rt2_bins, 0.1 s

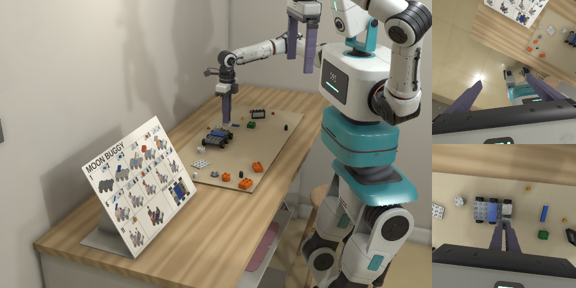R 390 -485 100, 0 0 -100, -59 -81 0, 9. L 330 174 530, 0 0 -100, 0 -100 0, 128. Base. Camera 818 1492 923, -17 -89 -42, -98 19 0

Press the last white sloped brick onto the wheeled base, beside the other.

0 128 128 128 128 128 130 243 128 128 128 128 128 128 0 128 128 128
